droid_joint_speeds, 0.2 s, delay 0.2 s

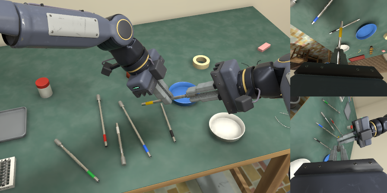R joints 22 60 26 54 16 75 -6, 629 -141 172, 0 85 -53, 11 53 84, 11. L joints -20 60 -4 64 16 44 99, 627 -75 139, 17 -51 -84, 98 9 15, 7. Torso joints 522. Camera 131 -233 655, 65 29 -70, 38 -92 -2

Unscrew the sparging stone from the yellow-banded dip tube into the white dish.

[0.15, 0.09, 0.41, -0.01, -0.40, -0.02, -2.04, 1.00, 0.00, 0.00, 0.00, 0.00, 0.00, 0.00, 0.00, 1.00, 0.000]
